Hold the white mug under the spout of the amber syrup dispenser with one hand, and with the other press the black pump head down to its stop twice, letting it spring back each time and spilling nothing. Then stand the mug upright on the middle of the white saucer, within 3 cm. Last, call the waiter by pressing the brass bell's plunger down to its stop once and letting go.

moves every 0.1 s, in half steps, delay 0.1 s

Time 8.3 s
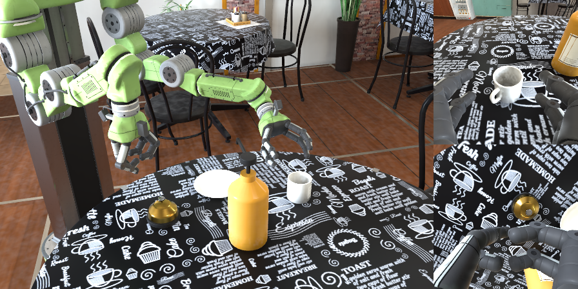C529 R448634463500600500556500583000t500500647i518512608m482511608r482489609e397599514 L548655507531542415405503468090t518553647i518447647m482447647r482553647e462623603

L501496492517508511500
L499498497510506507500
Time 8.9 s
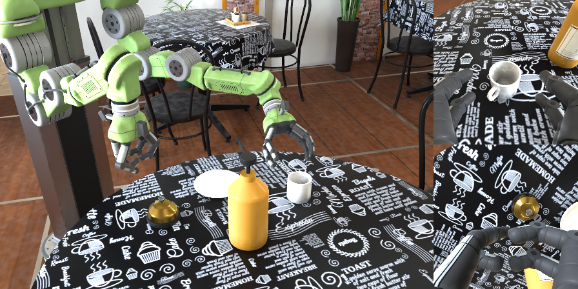C529 R448634463500600500556500583000t500500647i518512608m482511608r482489609e396599514 L549655506523553418404500473090t518553647i518447647m482447647r482553647e469616598

hold
hold
L497496503
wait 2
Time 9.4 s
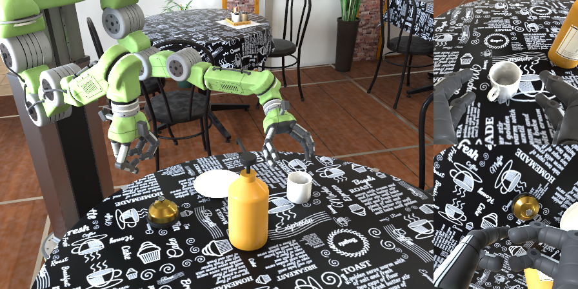C529 R448634463500600500556500583000t500500647i518512608m482511608r482489609e396599514 L549655506523553418404500473090t518553647i518447647m482447647r482553647e469616598

hold
L502520486
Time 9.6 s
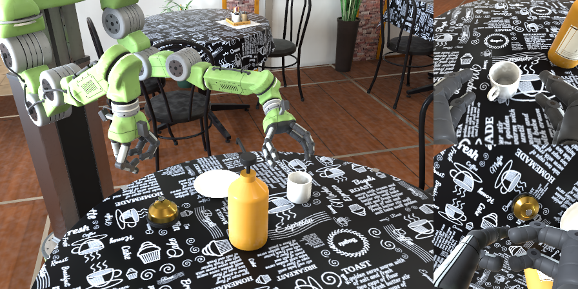C529 R448634464500600500556500583000t500500647i518512608m482511608r482489609e396599514 L549655506523553418404500473090t518553647i518447647m482447647r482553647e469616598

L507544468t500496500i500501500m500501500r500499500
L510558456i500503500m500503500r500497500
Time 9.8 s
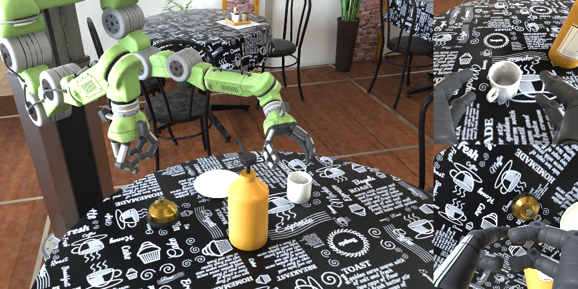C529 R448634464500600500556500583000t500500647i518512608m482511608r482489609e396599514 L549658504523553418404500473089t518553647i518447647m482447647r482553647e469616598

L512558455t500494500
L510550461i500504500m500504500r500496500
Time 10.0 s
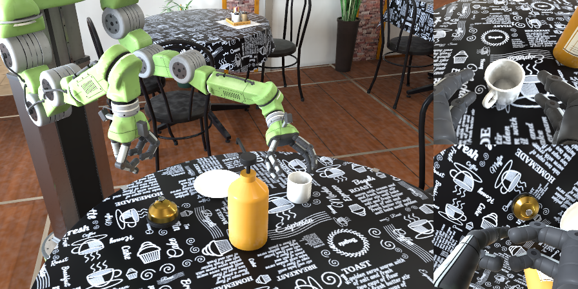C529 R448634463500600500556500583000t500500647i518512608m482511608r482489609e396599514 L551664499522553418404500473085t518550647i518449647m482449647r482551647e472617594

L506536470t500498500i500504500m500504500r500496500
L503518484
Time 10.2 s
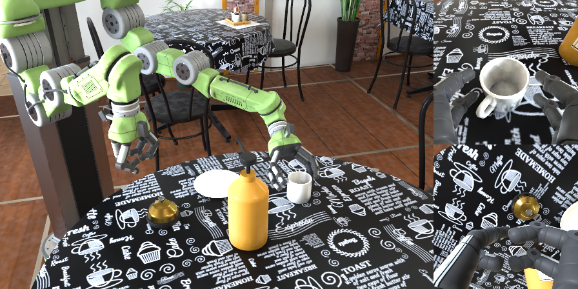C529 R448634463500600500556500583000t500500647i518512608m482511608r482489609e396599514 L552669495522553418404499473080t518547647i518451647m482451647r482549647e475616590

Lt500499500i500503500m500503500r500497500
Lt500501500i500499500m500499500r500501500
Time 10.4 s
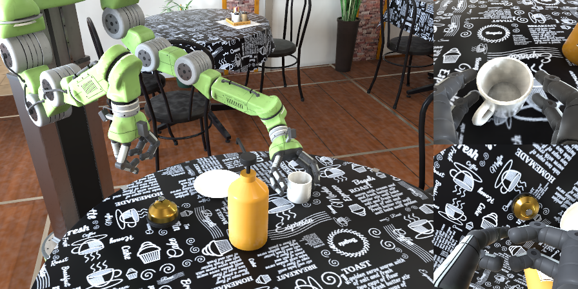C529 R448634463500600500556500583000t500500647i518512608m482511608r482489609e396599514 L552671493523553418404500473078t518547647i518453647m482453647r482547647e477616588

Lt500498500i500506500m500506500r500494500
Lt500499500i500501500m500501500r500499500
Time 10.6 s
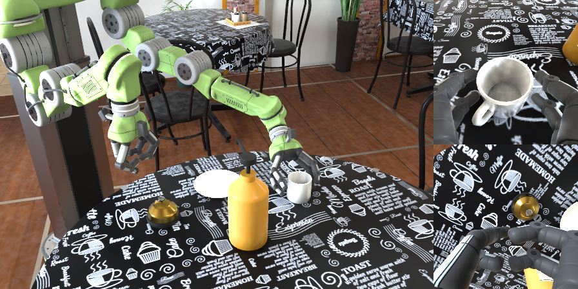C529 R448634464500600500556500583000t500500647i518512608m482511608r482489609e396599514 L552671493523553418404500473078t518547647i518453647m482453647r482547647e477616588

Lt500496500i500504500m500504500r500496500
Lt500496500i500504500m500504500r500496500
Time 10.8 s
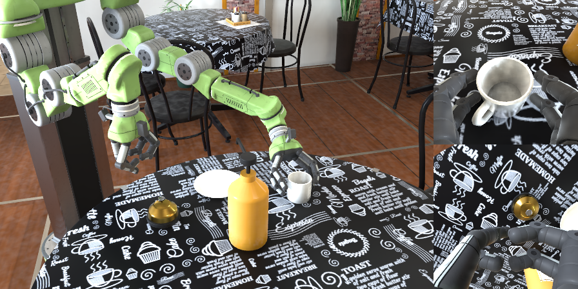C529 R448634464500600500556500583000t500500647i518512608m482511608r482489609e396599514 L552671493523553418404500473074t518546647i518456647m482456647r482544647e477616588

hold
Lt500495500i500505500m500505500r500495500
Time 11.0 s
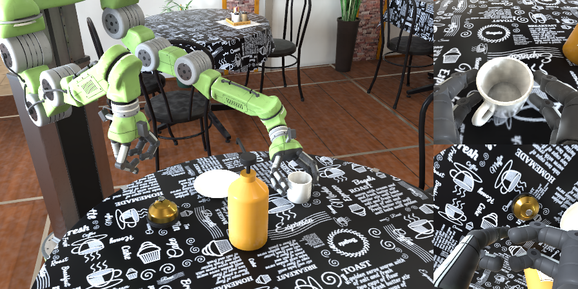C529 R448634463500600500556500583000t500500647i518512608m482511608r482489609e396599514 L552671493523553418404500473069t518543647i518458647m482458647r482542647e477616588

Lt500495500i500505500m500505500r500495500
Lt500495500i500505500m500505500r500495500
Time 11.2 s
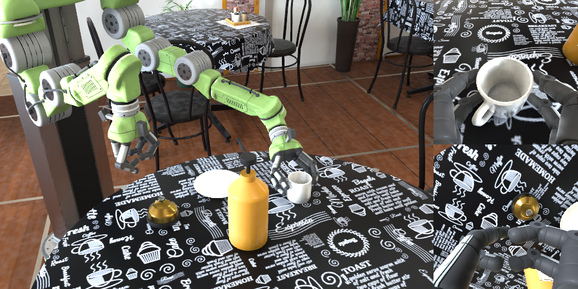C529 R448634463500600500556500583000t500500647i518512608m482511608r482489609e396599514 L552671493523553418404500473064t518540647i518460647m482460647r482540647e477616588

Lt500495500i500505500m500505500r500495500
Lt500499499i500502499m500502499r500498499
Lt500492499i500512498m500512498r500488498
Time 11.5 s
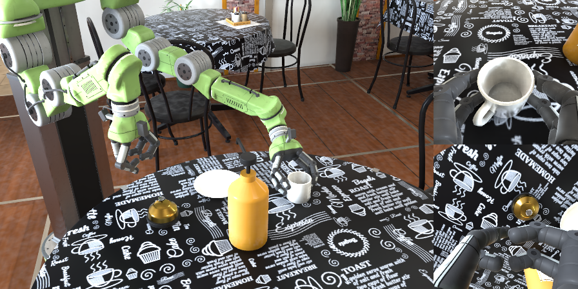C529 R448634463500600500556500583000t500500647i518512608m482511608r482489609e396599514 L552671493523553418404500473059t518537647i518462647m482462647r482538647e477616588

Lt500485497i500522495m500522495r500478495
Lt500481496i500527493m500527493r500473493
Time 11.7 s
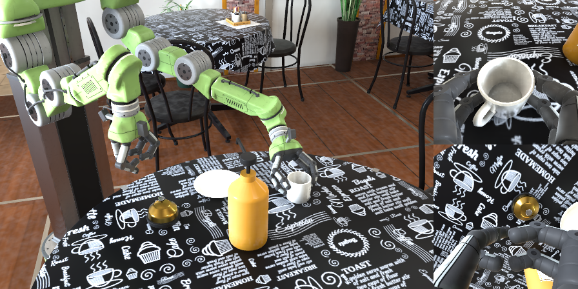C529 R448634463500600500556500583000t500500647i518512608m482511608r482489609e396599514 L552671493523553418404500473057t518537646i518463647m482463647r482537647e477616588

Lr500473493
Li500525494
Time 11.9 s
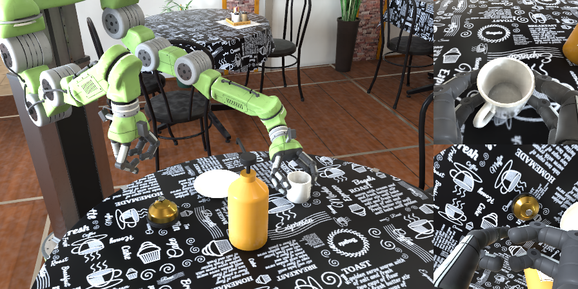C529 R448634463500600500556500583000t500500647i518512608m482511608r482489609e396599514 L552671493523553418404500473055t518536646i518464646m482463646r482536646e477616588

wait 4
L496496505
hold
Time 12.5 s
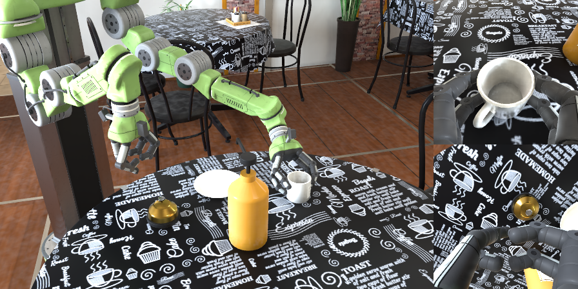C529 R448634463500600500556500583000t500500647i518512608m482511608r482489609e396599514 L552671493523553418404500473055t518536646i518464646m482463646r482536646e477615588

L496496505
hold
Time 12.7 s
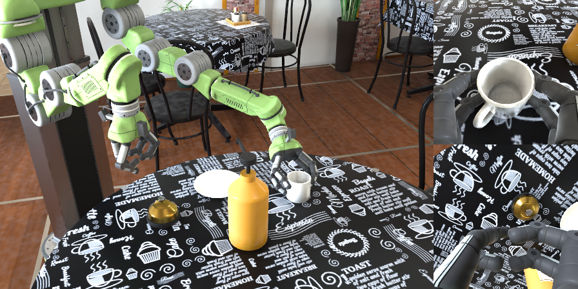C529 R448634463500600500556500583000t500500647i518512608m482511608r482489609e396599514 L552671493523553418404500473055t518536646i518464646m482463646r482536646e477616588

hold
R515484500497500497500 L497470503
R538468497495500491500 L491442501
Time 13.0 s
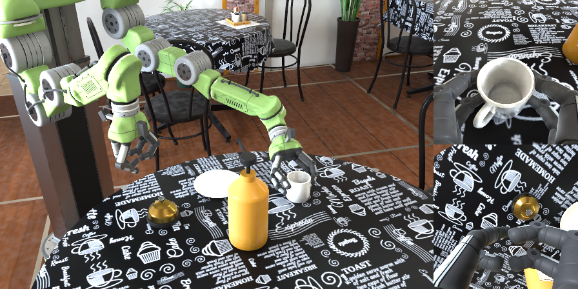C529 R448634463500600500556500583000t500500647i518512608m482511608r482489609e397598514 L552671494523553418404500473055t518536646i518464646m482463646r482536646e477615588

R560452493490500487500 L468426498500502500500
R571444491489500485500 L440432494500506500500
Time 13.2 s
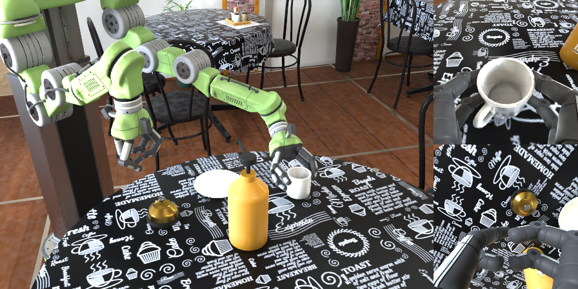C529 R452631463502600499556500583000t500500647i518512608m482511608r482489609e398598513 L552665493523553418404500473055t518536646i518464646m482463646r482536646e476614589

R577438491487500484500 L416442488500510500500
R578436490486500481500 L400454484500512500500
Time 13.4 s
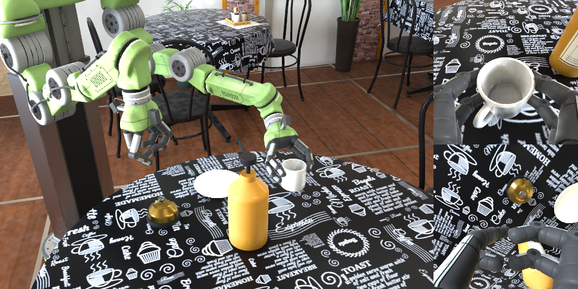C529 R459626461507600495556500583000t500500647i518512608m482511608r482489609e403596511 L546658493522553418403500474055t518536646i518464646m482463646r482536646e471613590

R583442489484500480500 L395462482500514500500
R585448488485500479500 L395464482500514500500
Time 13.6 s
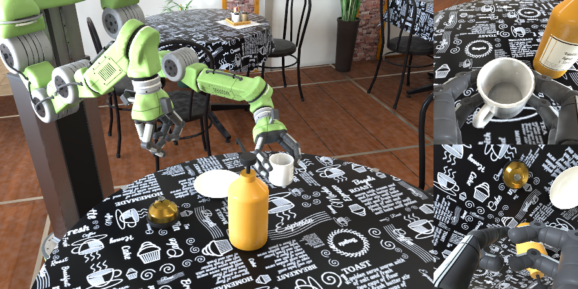C529 R468620460512599491556501583000t500500646i518512608m482511608r482489609e408595510 L537654491519553417403500478055t518536646i518464646m482463646r482536646e465614592

R592460489485500479500 L397464482499512502500
R597472487486500477500 L399464481499512502500
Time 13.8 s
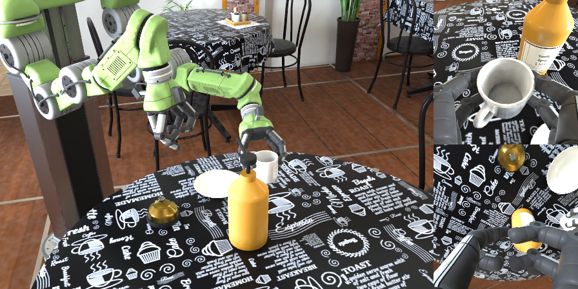C529 R477614458518597486556501583000t500500646i518512608m482511608r482489609e414594508 L526650489516553417402501482055t518536646i518464646m482463646r482536646e458615593

R599486487487500475500 L420462473499512502500
R599494487485500474500 L446462464
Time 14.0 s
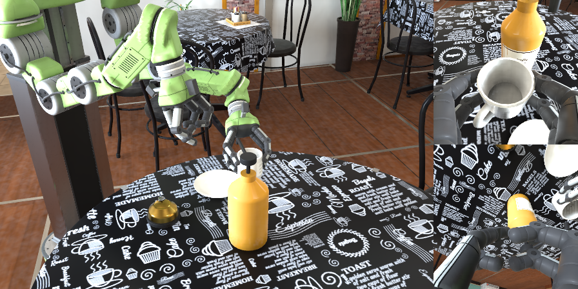C529 R487611456525595482556501583000t500500646i518512608m482511608r482489609e420594506 L516647488512553416401500485055t518536646i518464646m482463646r482536646e453615595

R596502488485500474500 L476464459500506500500
R590504488487500475500 L495472465
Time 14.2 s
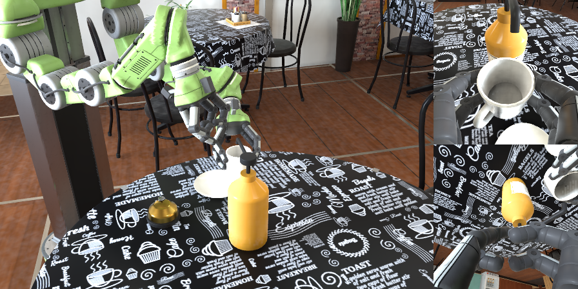C529 R497611455532592478556500583000t500500646i518512608m482511608r482489609e424595505 L510643484510553416401500488055t518536646i518464646m482463646r482536646e451613594

R571504491491498481500 L500480478
R550500495493498486500
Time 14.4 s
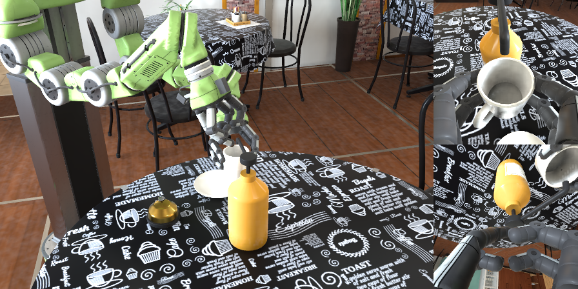C529 R509612453540588474556499583000t500500646i518512608m482511608r482489609e428595506 L509640479509553416401500490055t518536646i518464646m482464646r482536646e452610590

R524498499496500490500
hold
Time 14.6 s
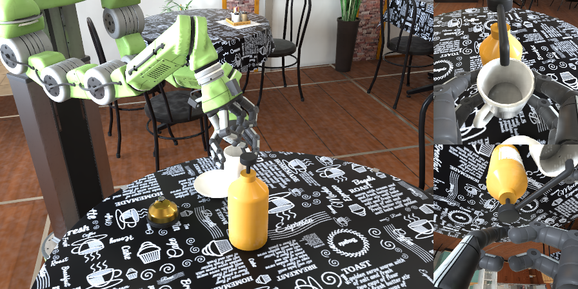C529 R513612452542586473555499583000t500500646i518512608m482511608r482489609e429594506 L509639478508553416401500490055t518536646i518464646m482463646r482536646e452610590

hold
R497498501498500499500
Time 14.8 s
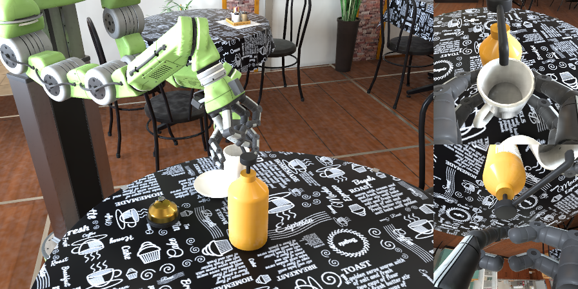C529 R514612452544585472556498583000t500500646i518512608m482511608r482489609e429595506 L509639479509553416401500490055t518536646i518464646m482464646r482536646e452610590

hold
hold
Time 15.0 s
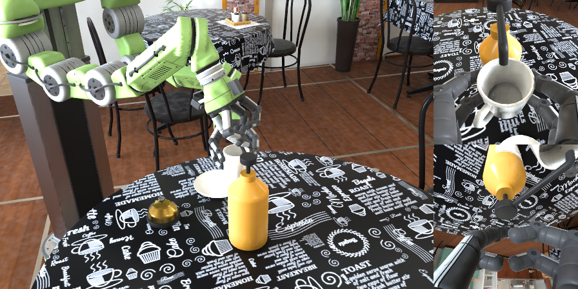C529 R514612452544585472556498583000t500500646i518512608m482511608r482489609e429595506 L509639479508553416401500490055t518536646i518464646m482463646r482536646e452610590

hold
hold
R496498505 L499498502
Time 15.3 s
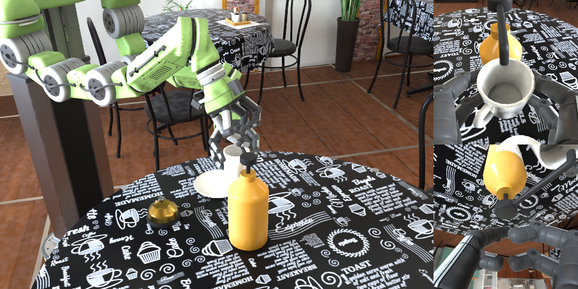C529 R514612452544585472556499583000t500500646i518512608m482511608r482489609e429595506 L509639479508553416401500490055t518536646i518464646m482463646r482536646e452610590

R494496504
hold
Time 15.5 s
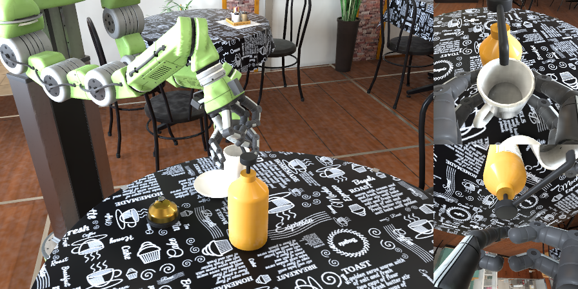C529 R514612452545585472556499583000t500500646i518512608m482511608r482489609e429595506 L509639479508553416401500490055t518536646i518464646m482463646r482536646e452610590

R497498503
L498498504
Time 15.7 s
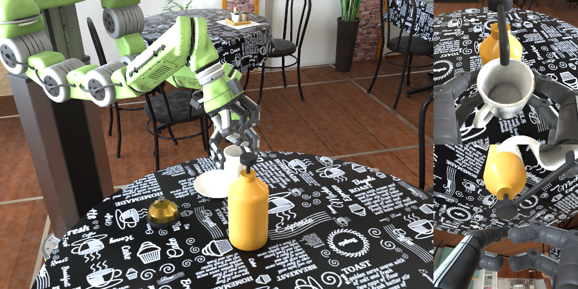C529 R514611452545585472556499583000t500500646i518512608m482511608r482489609e429596506 L509639479508553416401500490055t518536646i518464646m482464646r482536646e452610590

hold
R497506503
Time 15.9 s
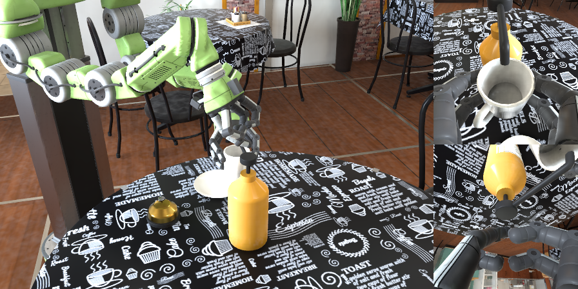C529 R514611452544585472556499583000t500500646i518512608m482511608r482489609e429596506 L509639479508553416401500490055t518536646i518464646m482464646r482536646e452610590

R497528503
R497548503
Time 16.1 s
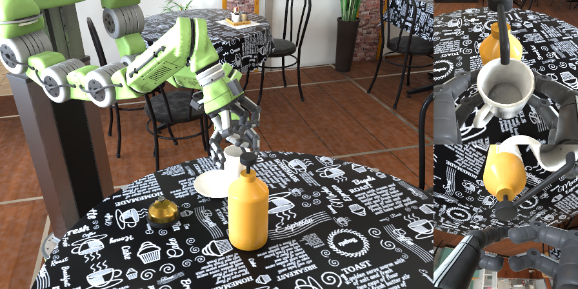C529 R514613452544585472556499583000t500500646i518512608m482511608r482489609e429596506 L509639479508553416401500490055t518536646i518464646m482463646r482536646e452610590

R499552502
R499546502
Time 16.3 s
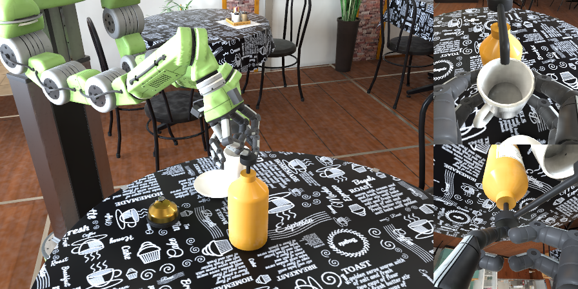C529 R514618452544585471556499583000t500501646i518512608m482511608r482489609e428600507 L509639479508553416401500490055t518536646i518464646m482464646r482536646e452610590

R501544503
R501538503t501498501
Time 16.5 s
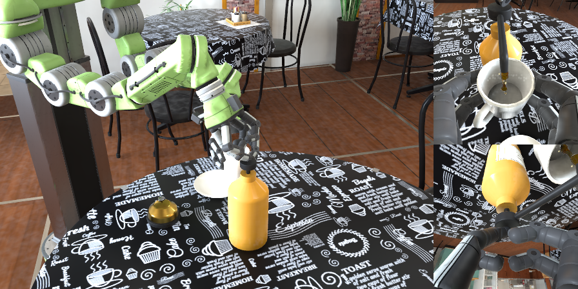C529 R514621452545584471556499583000t500501646i518512608m482511608r482489609e428603507 L509639479509553416401500490055t518536646i518464646m482463646r482536646e452610590

R501528503
hold
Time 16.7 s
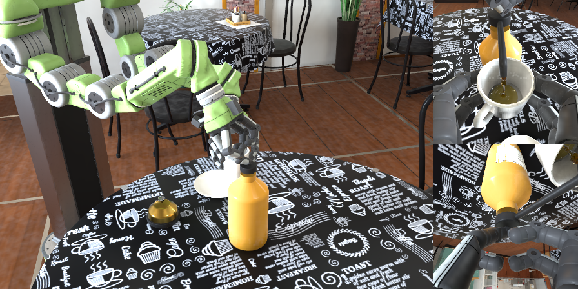C529 R514623452545584471556499583000t500502645i518512608m482511608r482489609e427605507 L509639479509553416401500490055t518536646i518464646m482464646r482536646e453610590

Rt501497502
hold
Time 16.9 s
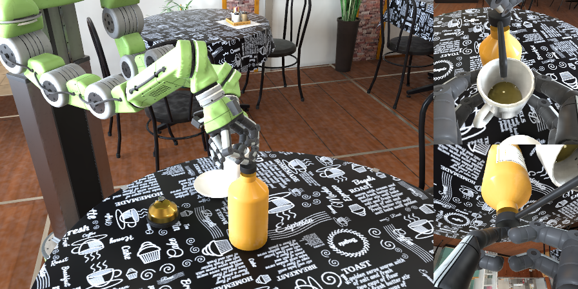C529 R514623452546584470556499583000t500502645i518512608m482511608r482489609e427605507 L509639479509553416401500490055t518536646i518464646m482463646r482536646e453610590

R500514504t501496503
R498490504
